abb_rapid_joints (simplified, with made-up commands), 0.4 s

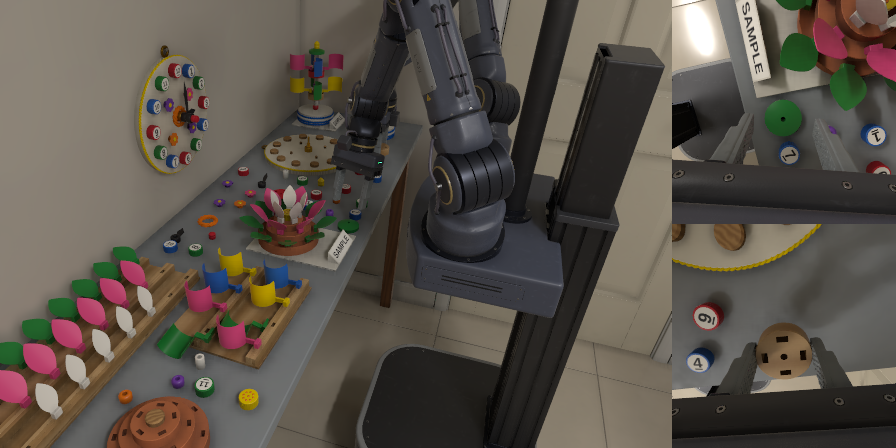R joints 39 25 13 120 -45 34 12, 344 -364 52, 1 0 -100, -4 -100 0, 53. L joints -53 47 -12 116 -29 41 141, 326 16 78, 8 24 -97, 95 -30 0, 60. Torso joints 527. Base. Camera 52 1056 680, 24 -81 -53, -95 -30 4
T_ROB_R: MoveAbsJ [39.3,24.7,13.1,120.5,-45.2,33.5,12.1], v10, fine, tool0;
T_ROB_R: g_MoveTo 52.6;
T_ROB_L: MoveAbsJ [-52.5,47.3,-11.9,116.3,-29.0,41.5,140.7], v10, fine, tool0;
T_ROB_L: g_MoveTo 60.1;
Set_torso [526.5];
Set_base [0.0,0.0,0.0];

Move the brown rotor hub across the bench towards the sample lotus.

T_ROB_R: MoveAbsJ [23.6,25.6,13.8,128.6,-52.2,33.2,36.9], v300, fine, tool0;
T_ROB_R: g_MoveTo 42.7;
T_ROB_L: MoveAbsJ [-48.2,29.4,-10.2,119.7,-29.0,52.5,125.0], v300, fine, tool0;
T_ROB_L: g_MoveTo 29.1;
Set_base [-0.1,0.1,0.0];
